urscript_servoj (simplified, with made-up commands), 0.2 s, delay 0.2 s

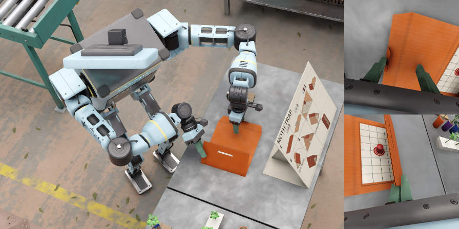R joints 110 1 -92 98 -149 98 52, 544 68 39, 73 -6 -68, 44 -72 54, 1. L joints 117 54 -87 104 -93 88 82, 520 280 35, 2 -2 -100, 52 -85 3, 67. Torso joints 332. Base. Camera 1449 -441 1787, -54 24 -81, 57 81 -13
right: servoj([1.9193, 0.0156, -1.6141, 1.7070, -2.5994, 1.7140, 0.9037])
right: rq_move(252)
left: servoj([2.0503, 0.9369, -1.5265, 1.8157, -1.6214, 1.5308, 1.4231])
left: rq_move(100)
set_torso([0.332])
set_base([0.000, 0.000, 0.0000])

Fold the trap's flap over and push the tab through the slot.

right: servoj([1.9157, 0.0172, -1.6133, 1.7056, -2.5972, 1.7059, 0.9026])
right: rq_move(255)
left: servoj([2.0926, 1.0136, -1.4869, 1.8601, -1.5722, 1.5939, 1.3916])
